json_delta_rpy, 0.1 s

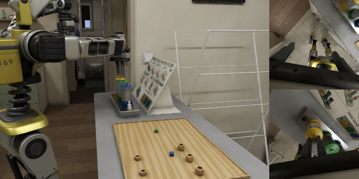R 556 2 184, 1 -1 -100, 41 -91 1, 15. L 320 180 361, 0 0 -100, 0 -100 0, 110. Base. Camera -294 -958 414, 69 68 -25, 70 -71 0

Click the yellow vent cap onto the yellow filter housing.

{"right": {"position": {"x": 0.1, "y": 0.3, "z": -5.3}, "grip": 0.00}}
